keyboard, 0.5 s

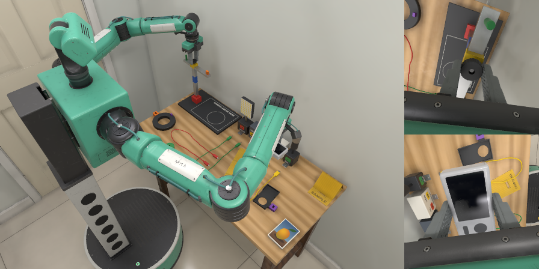R 229 852 727, 0 100 0, -75 0 -66, 57. L -81 863 1344, 0 100 1, 66 -1 75, 30. Base. Camera 1158, -3 73 68, 100 4 0

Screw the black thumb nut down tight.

R> x10 L> e62 j1 x30
